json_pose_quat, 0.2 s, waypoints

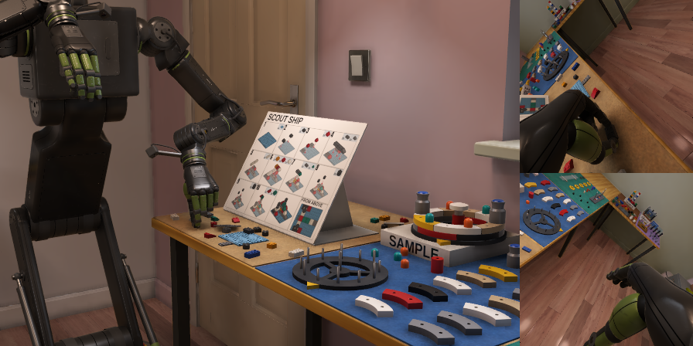R 492 -165 347, 0 0 -100, 100 0 0, 96, tips 15 -12 123, 21 106 124, 4 106 125, -13 107 122, -28 104 102. L 390 142 15, 1 1 -100, -96 27 -1, 9, tips 15 -29 124, 15 -63 126, 7 -43 70, -9 -40 62, -21 -39 56. Base. Camera 1793 -647 416, -81 57 -17, 57 82 -1
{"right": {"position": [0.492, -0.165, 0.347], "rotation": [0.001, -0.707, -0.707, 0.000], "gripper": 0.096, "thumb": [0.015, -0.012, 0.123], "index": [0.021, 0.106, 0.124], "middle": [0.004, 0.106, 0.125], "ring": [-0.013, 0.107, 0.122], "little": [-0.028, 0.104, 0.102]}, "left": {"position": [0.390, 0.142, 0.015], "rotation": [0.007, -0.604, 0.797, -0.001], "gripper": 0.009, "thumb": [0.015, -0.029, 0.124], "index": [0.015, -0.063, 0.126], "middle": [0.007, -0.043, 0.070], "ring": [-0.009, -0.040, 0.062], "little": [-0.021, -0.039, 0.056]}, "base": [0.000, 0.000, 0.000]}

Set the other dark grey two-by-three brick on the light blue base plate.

{"right": {"rotation": [0.001, -0.707, -0.707, 0.001]}, "left": {"position": [0.390, 0.143, 0.013], "rotation": [0.006, -0.604, 0.797, -0.001], "gripper": 0.000, "thumb": [0.016, -0.043, 0.121], "index": [0.017, -0.048, 0.121], "middle": [0.007, -0.043, 0.067], "ring": [-0.009, -0.040, 0.059], "little": [-0.020, -0.039, 0.055]}}
